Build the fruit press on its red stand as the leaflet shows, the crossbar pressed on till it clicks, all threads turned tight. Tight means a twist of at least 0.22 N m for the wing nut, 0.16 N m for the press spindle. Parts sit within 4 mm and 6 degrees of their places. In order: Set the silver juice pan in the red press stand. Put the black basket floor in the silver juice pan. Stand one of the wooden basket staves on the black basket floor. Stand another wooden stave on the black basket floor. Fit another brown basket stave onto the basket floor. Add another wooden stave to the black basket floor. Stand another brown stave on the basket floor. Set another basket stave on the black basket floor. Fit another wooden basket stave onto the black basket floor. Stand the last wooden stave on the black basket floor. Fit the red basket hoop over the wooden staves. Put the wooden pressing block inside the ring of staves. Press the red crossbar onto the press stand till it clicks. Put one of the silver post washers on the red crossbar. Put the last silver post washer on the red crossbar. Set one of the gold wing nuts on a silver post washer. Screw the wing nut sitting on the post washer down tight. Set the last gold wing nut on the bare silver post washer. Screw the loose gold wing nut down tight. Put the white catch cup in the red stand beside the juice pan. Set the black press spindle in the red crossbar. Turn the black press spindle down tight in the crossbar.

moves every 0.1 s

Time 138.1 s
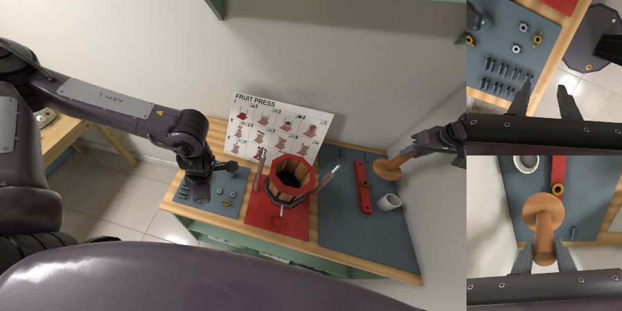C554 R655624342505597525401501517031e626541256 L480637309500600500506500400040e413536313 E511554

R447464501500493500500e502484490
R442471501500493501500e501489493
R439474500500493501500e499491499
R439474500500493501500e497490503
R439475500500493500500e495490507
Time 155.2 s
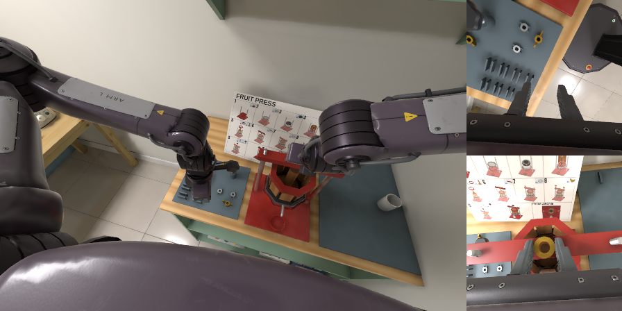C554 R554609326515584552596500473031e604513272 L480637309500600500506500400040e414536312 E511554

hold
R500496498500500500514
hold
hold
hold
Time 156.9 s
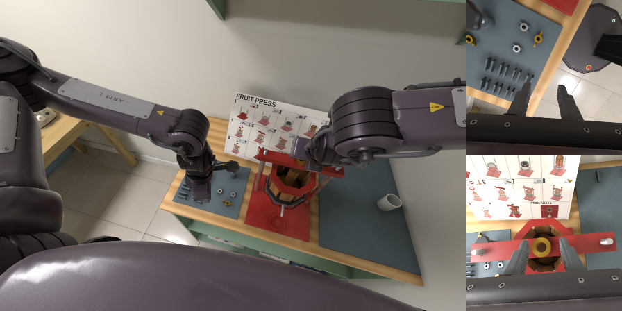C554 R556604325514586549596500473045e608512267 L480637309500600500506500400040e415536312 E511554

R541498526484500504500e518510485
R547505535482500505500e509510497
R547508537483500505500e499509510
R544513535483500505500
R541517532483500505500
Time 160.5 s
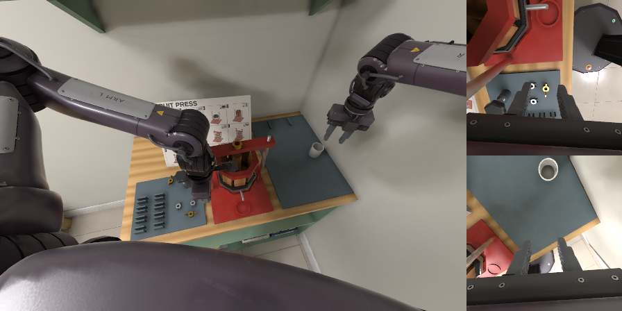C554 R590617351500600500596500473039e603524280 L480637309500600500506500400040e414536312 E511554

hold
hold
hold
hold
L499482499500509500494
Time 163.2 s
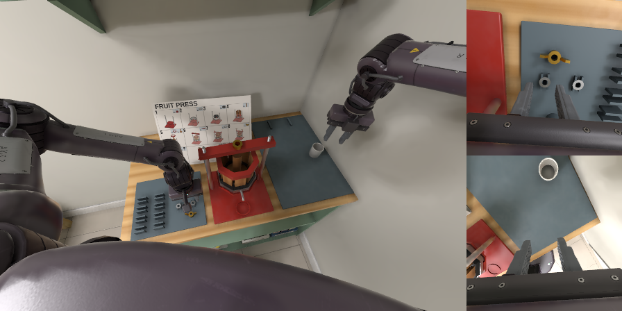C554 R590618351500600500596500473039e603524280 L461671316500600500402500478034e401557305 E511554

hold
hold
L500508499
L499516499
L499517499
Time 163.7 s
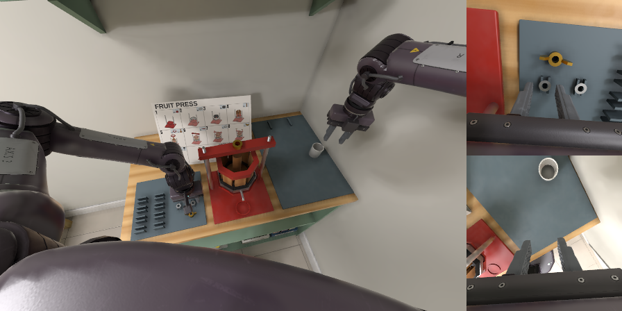C554 R590618351500600500596500473039e603524280 L460676316500600500402500478034e402559305 E511554

L500513500
L500507499
L500502499
hold
L500499499500500500476
hold
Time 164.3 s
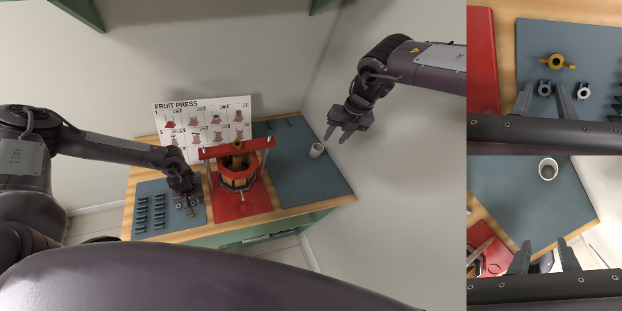C554 R590617351500600500596500473039e603524280 L460679316500600500402500478034e403561306 E511554

hold
hold
hold
hold
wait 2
L501483499
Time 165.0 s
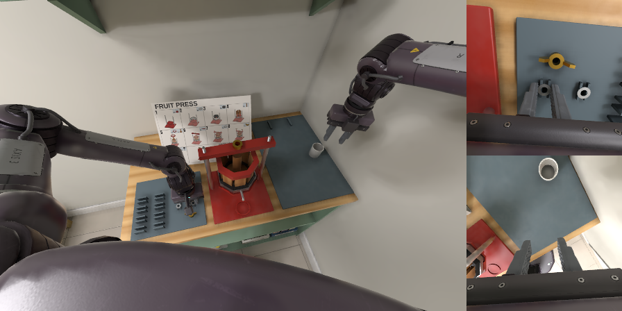C554 R590618351500600500596500473039e603524280 L460678316500600500402500478019e403561306 E511554

L501466499
L503452498e492478496
L507444496e493475497
L511441495e498476500
L514442493e503475502
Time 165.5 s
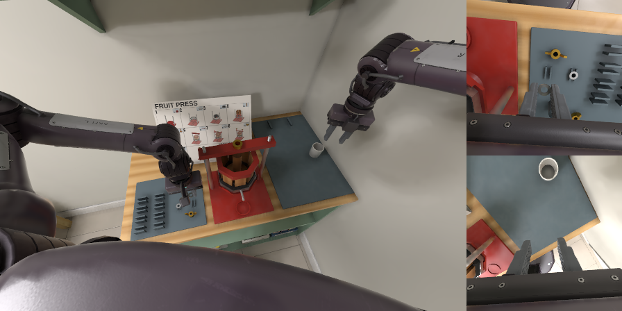C554 R590617351500600500596500473039e603524280 L464652315501600500402501478019e398549303 E511554

L518443492
L522444491e514470508
L524445490e523458509
L526446490e526447505
L529448493e529447501
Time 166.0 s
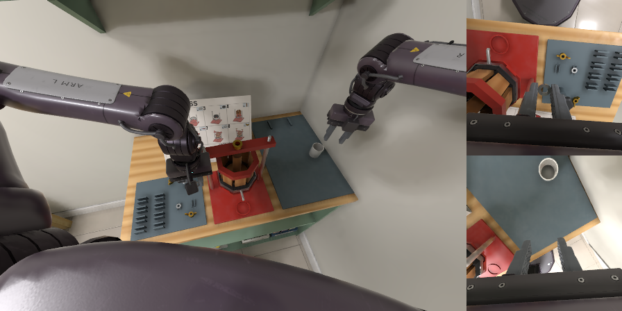C554 R590617351500600500596500473039e603524280 L475622311500600500402500478019e406529305 E511554

L533451497e531454499
L539458507e536466503
L544467516e544470504
L547479525e549478506
L547489532500500500500e550489510
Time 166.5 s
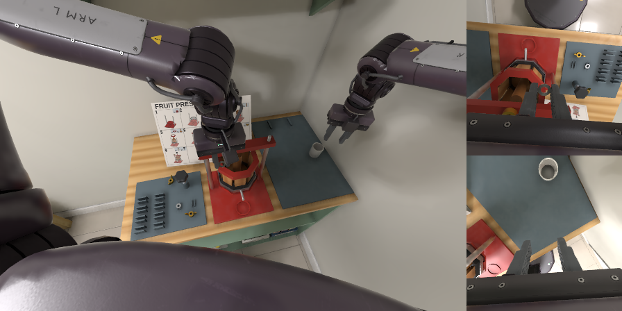C554 R590617351500600500596500473039e603524280 L495602316500600500402500478019e427509306 E511554

L546496535e551499512
L545498537e551504510
L545500537e553507506
L544501536e554509503
L538504531e549512501
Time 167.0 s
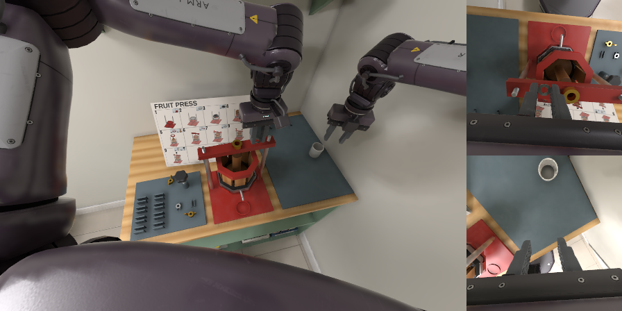C554 R590617351500600500596500473039e603524279 L523601338499600499402499478019e455510310 E511554

L530506525
L517508516
L506508507
L500505501
hold
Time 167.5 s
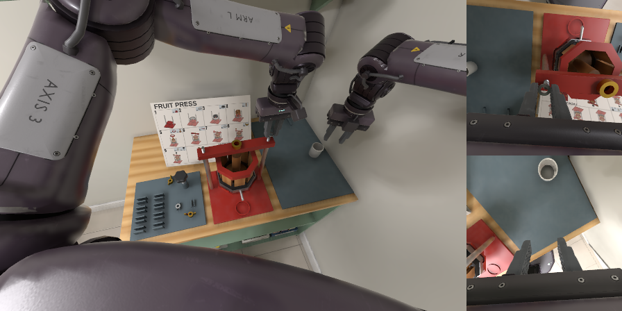C554 R589617351500600500596500473039e603524279 L532604346500600500402500478019e467514310 E511554

L498500499
hold
hold
hold
L497500499
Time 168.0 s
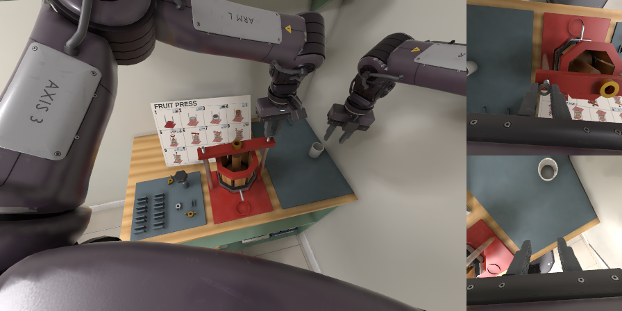C554 R590617351500600500596500473039e603524279 L532605346500600500402500478019e467515310 E511554

L495500498
hold
hold
L499499499
hold
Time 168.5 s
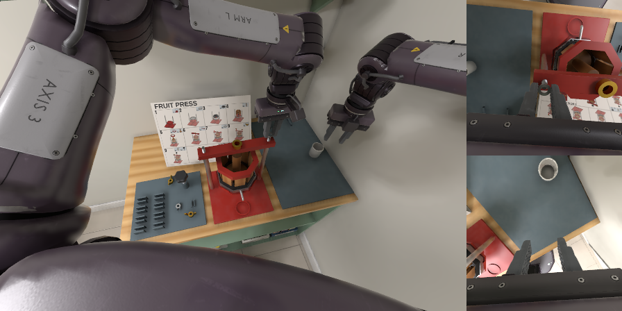C554 R590617351500600500596500473039e603524279 L532605346500600500402500478019e467515310 E511554

hold
L498501498
L498503498
L498504498
L498504499
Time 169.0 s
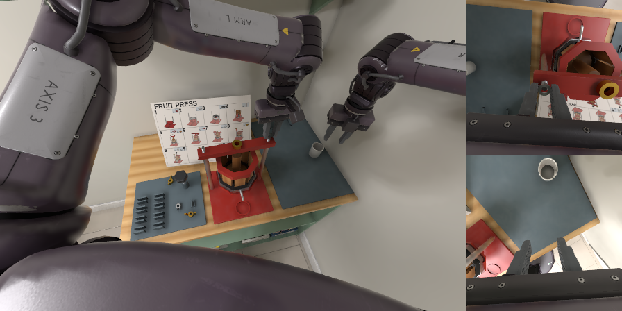C554 R590617351500600500596500473039e603524279 L532606345500600500402500478019e467515311 E511554

L498504499
L499504499
L499504499
L498504499
L498505498
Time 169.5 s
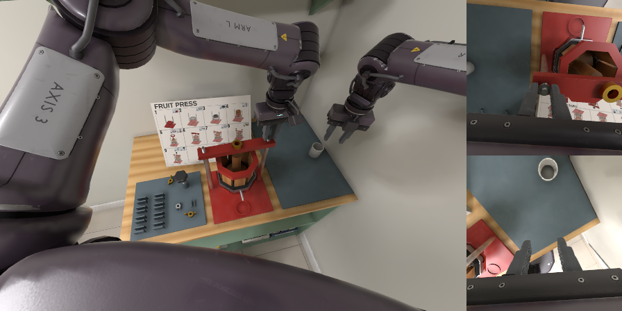C554 R590617351500600500596500473039e603524279 L532608346500600500402500478019e467517311 E511554

L498505498
L499504499
L499503499
hold
hold
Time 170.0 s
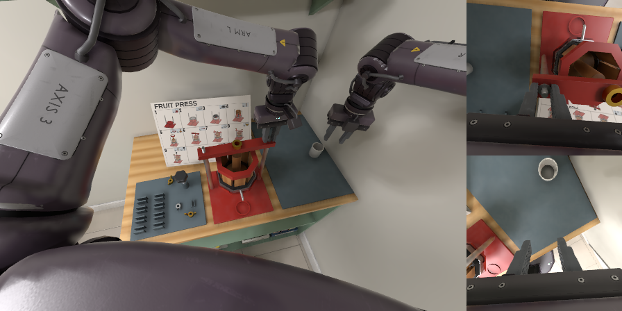C554 R590617351500600500596500473039e603524279 L532611345500600500402500478019e467518312 E511554

hold
hold
L498499499501500500511
hold
hold
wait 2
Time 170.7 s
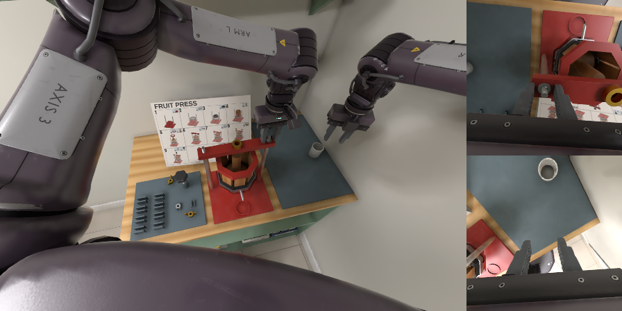C554 R590617351500600500596500473039e603524279 L531611346500600500402500478030e467518312 E511554

hold
L496484497
L491469492500500500504
L477472479
L462484466e456484499
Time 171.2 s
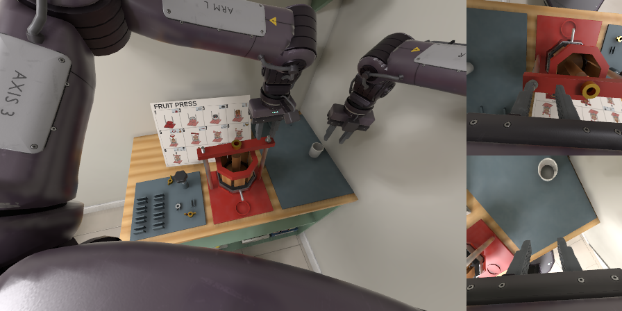C554 R589617351500600500596501473039e602524279 L524601339500600501402500478034e459512310 E511554

L454493462e450489498
L452500461e451495497
L452509464499500500500e453502497
L452516469e455507497
L453525475e459512498
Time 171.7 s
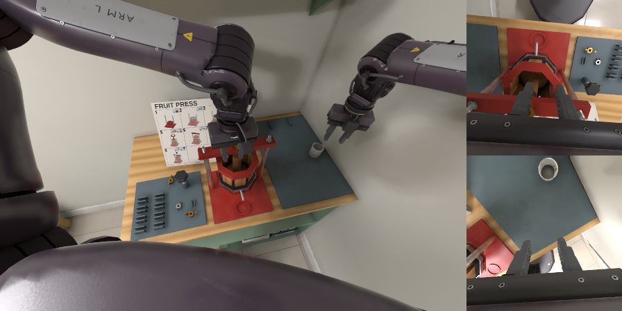C554 R590617351500600500596500473039e603524280 L499605321500600501402500478034e432510308 E511554

L455533480e464517499
L457539487e469521500
L460542492e473523500
L461545494
L462545495e470538499
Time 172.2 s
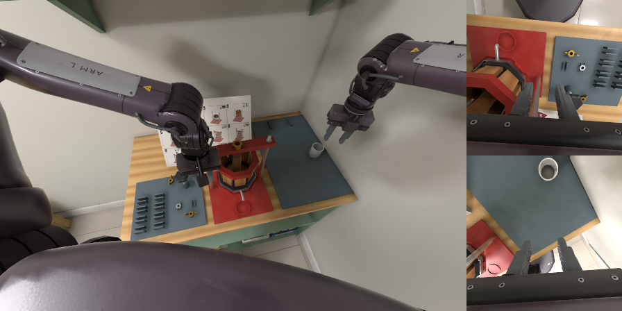C554 R590617351500600500596500473039e603524280 L477628316500600500402500478034e414521307 E511554

L463545495e464551496
L462545496e463552489
L461545496e467543483
L462545495e471538479
L464545495e476531479
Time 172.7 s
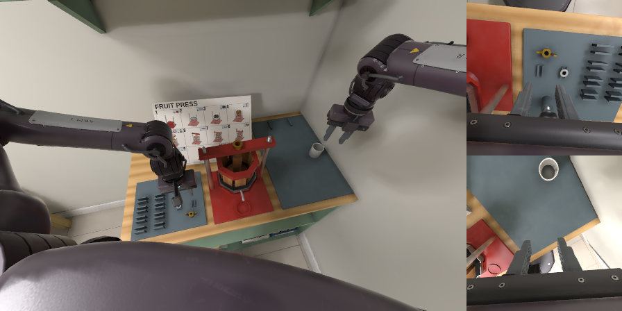C554 R590617351500600500596500473039e604524280 L456654314500600500402500478034e395546300 E511554

L466545496e481527479
L472540497e488520485
L480533498e496514493
L491519499e501507500
hold
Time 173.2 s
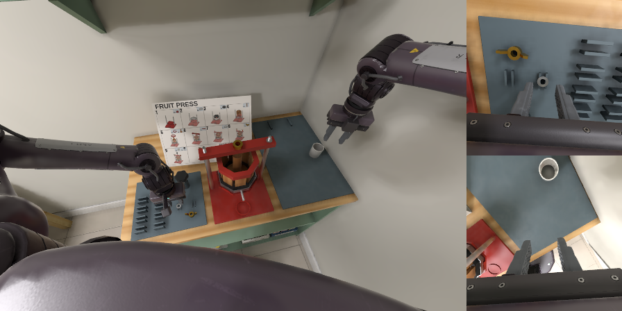C554 R590618351500600500596500473039e604524280 L445671313500600500402500478034e390556293 E511554

L501499499
hold
hold
hold
L502499499
L503499499
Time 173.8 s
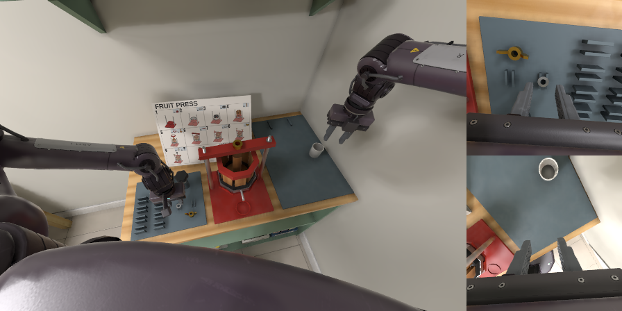C554 R590617351500600500596500473039e604524280 L446671313500600500402500478034e389556293 E511554

hold
L501499499
hold
hold
L500508499
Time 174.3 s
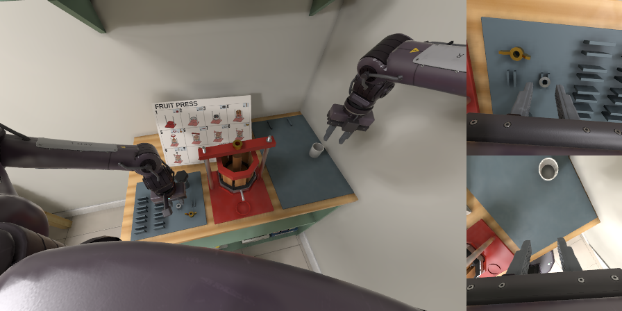C554 R590617351500600500596500473039e603524280 L446671313500600500402500478034e390556293 E511554

L500516499
L500517499e505512504
L500513499e503512501
L500507499
hold
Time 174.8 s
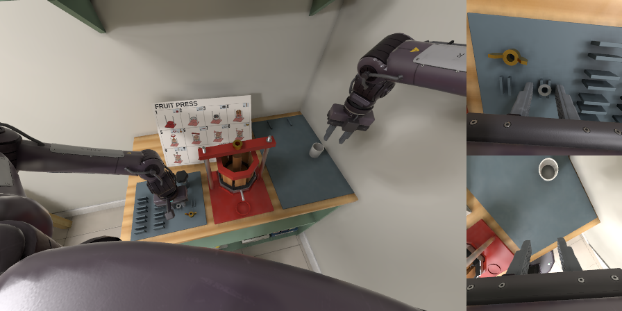C554 R590617351500600500596500473039e603524280 L446678313500600500402500478034e391561294 E511554

hold
L500499499500500500476
hold
hold
hold
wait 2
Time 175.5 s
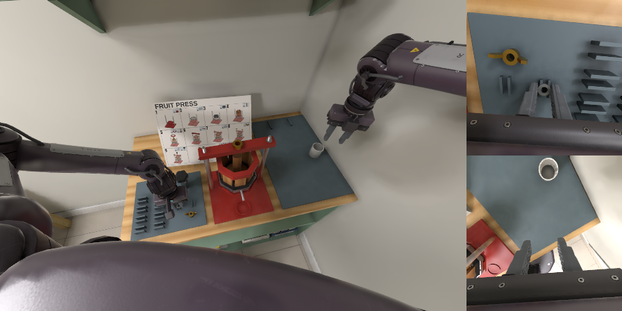C554 R590617351500600500596500473039e603524280 L446678313500600500402500478020e391560294 E511554

hold
hold
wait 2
L503483499
L508465499
L516453499
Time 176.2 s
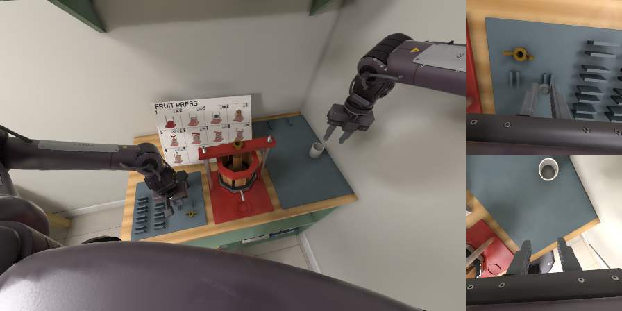C554 R590617351500600500596500473039e604524280 L448668313500600500402500478019e390558292 E511554

L523447499
L527444500
L529445500e514482518
Re497501503 L530445500e519476521
L530445500e524464522
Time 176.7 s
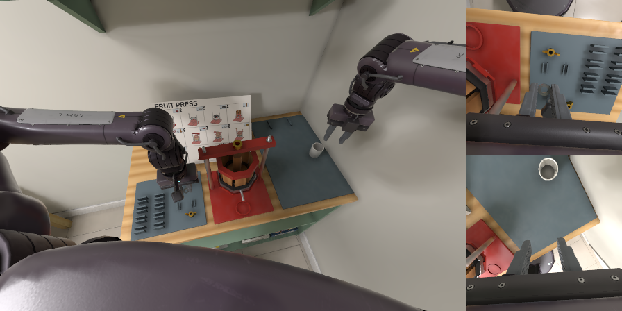C554 R590617351500600500596500473039e603524280 L463638314500600500402500478019e394548298 E511554

L530445499e527451519
L530445499e528443512
L529446501e529445505
L527447506e528448498
L522452519e523459495
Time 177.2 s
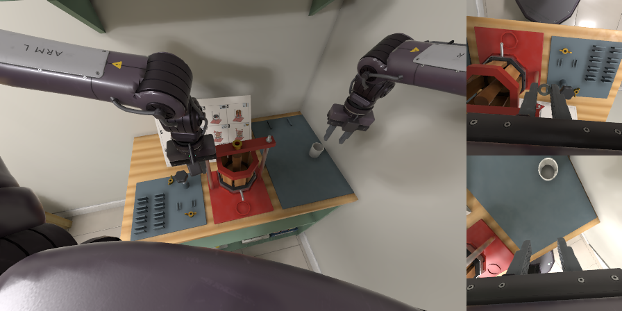C554 R590617351500600500596500473039e603524280 L478609316500600500402500478019e408519303 E511554

L515461532e521468494
L504480539e516482499
L495498539e511497505
L494509525e506505507
L496510510e504505506
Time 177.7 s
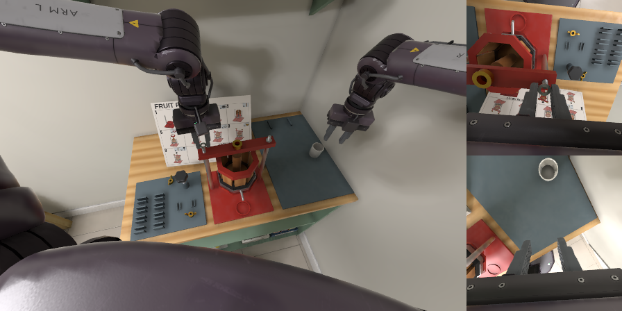C554 R590618351500600500596500473039e603524279 L480604333500600499402500478019e415511302 E511554

L498505501
hold
L500500497500499500500
hold
L500500499500500500500
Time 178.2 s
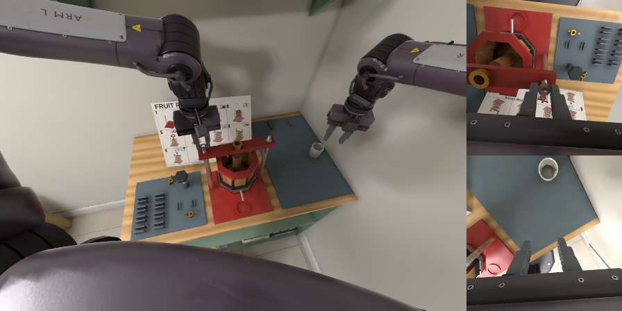C554 R590618351500600500596500473039e603524280 L479605334500600500403500478019e415512303 E511554

hold
hold
hold
L499499498
hold
L499500499
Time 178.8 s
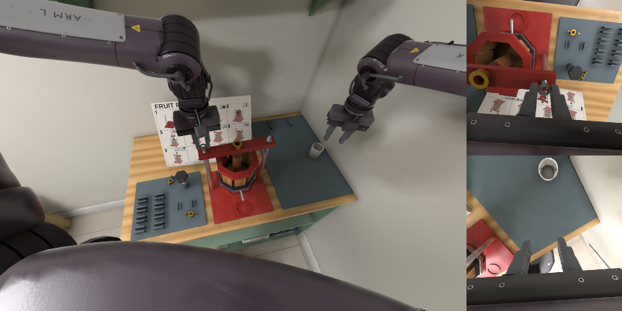C554 R590618351500600500596500473039e603524280 L479605334500600500402500478019e415512303 E511554

hold
hold
hold
L499501499
L499503500
L500504500
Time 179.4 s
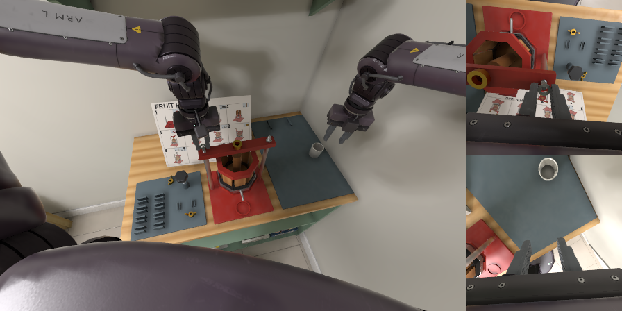C554 R590618351500600500596500473039e603524280 L479606334500600500402500478019e415513303 E511554

L500504499
L500504498
L499504498
L499504499
L500505499
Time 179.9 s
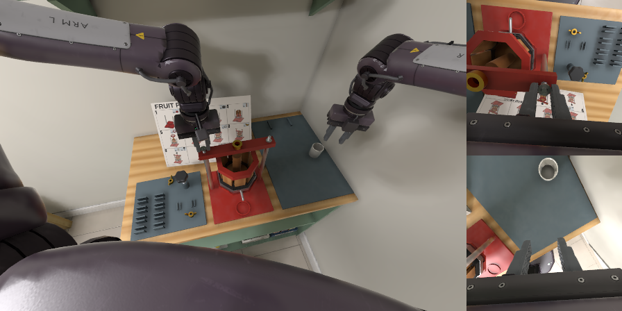C554 R590618351500600500596500473039e603524280 L479608334500600500402500478019e415514304 E511554

L500505499
L499504499
L499504499
L500503498
hold
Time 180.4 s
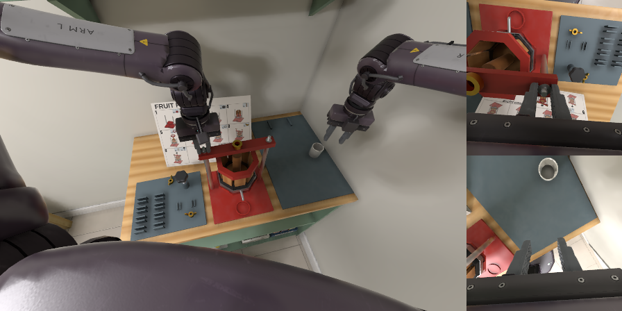C554 R590618351500600500596500473039e603524280 L479611334500600500403500478019e415515305 E511554

hold
hold
L499499499500500500511
hold
hold
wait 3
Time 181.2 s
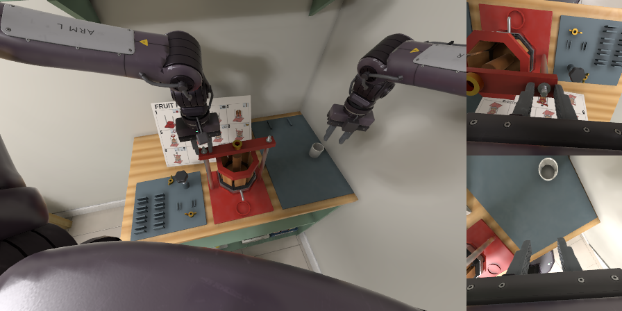C554 R590618351500600500596500473039e603524280 L479611334500600500403500478030e415515305 E511554

hold
hold
L500483498501498500500
L501469493501494500506
L501478475500484500500e494492491
L499498460500476500500e491501494
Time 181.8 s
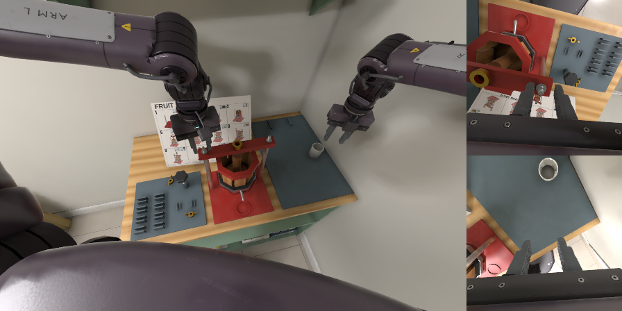C554 R590617351500600500596500473039e603524280 L479603327500600500408500461033e413512301 E511554

L492521461500473500500e487513500
L484539469499472500500e486523505
L479548476499472500500e484526505
L477550480500472500500e487527504
L478550481500472500500e486533504
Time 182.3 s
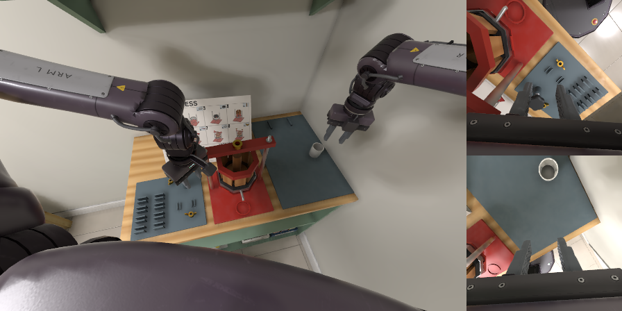C554 R590617351500600500596500473039e603524280 L470626312500600500440500420036e405523302 E511554

L479549481500473499500e483542501
L481551483500473500500e481549499
L483553485500472500500e487548498
L487554489501472500500e492543498
L490554492501473500500e496540497
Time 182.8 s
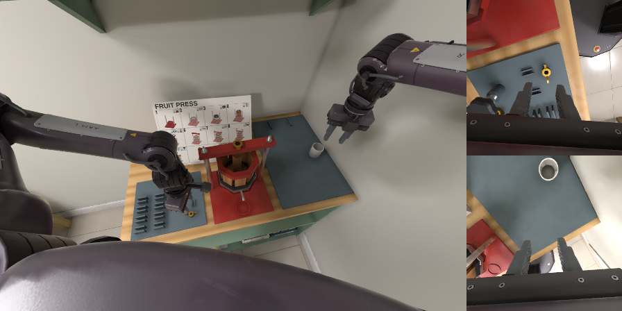C554 R590617351500600500596500473039e603524280 L461655305500600500489500401036e397547302 E511554

L494548495500478500500
L497538496500483500500
L499521497500491500500
hold
hold
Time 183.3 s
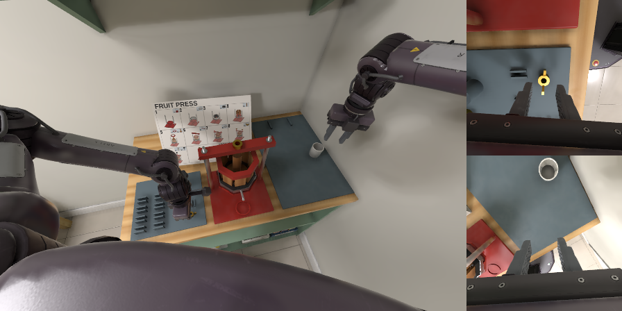C554 R590617351500600500596500473039e603524280 L460669304500600500510500401036e398558302 E511554

hold
hold
hold
L501499500
hold
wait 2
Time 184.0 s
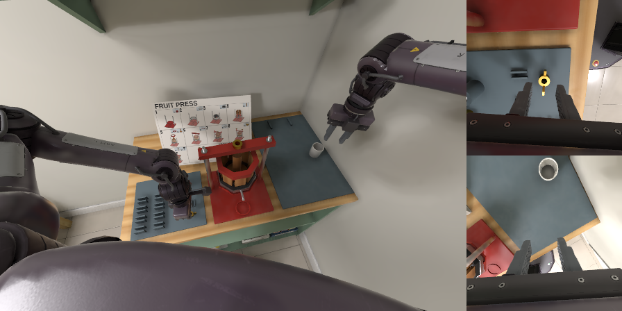C554 R590617351500600500596500473039e603524280 L460669304500600500510500401036e398558302 E511554

L500506499
L500514499500499500500
L500517499
L500518500
L500515500501500500500
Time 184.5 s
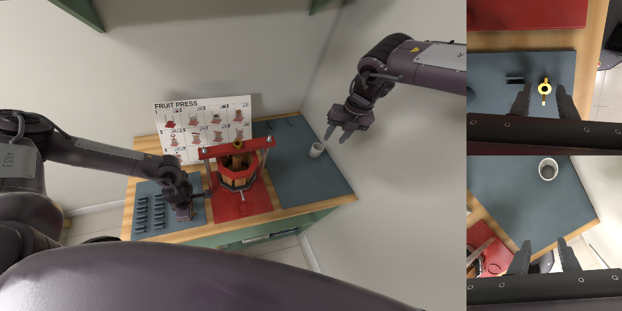C554 R590617351500600500596500473039e603524280 L460677304500600500511500401036e400561303 E511554

L500510499
L500505498
hold
hold
L500499500500500500474
hold
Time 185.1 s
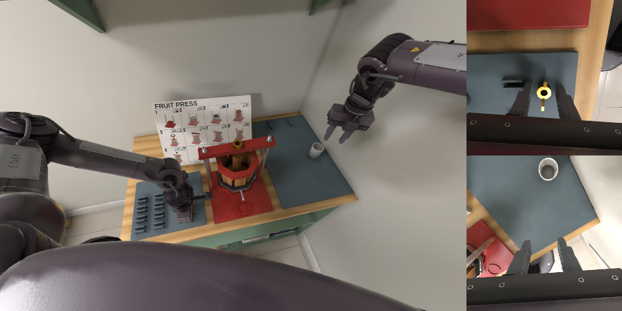C554 R590617351500600500596500473039e603524280 L460679304500600500511500401036e401563303 E511554

hold
L500499499
hold
hold
hold
hold
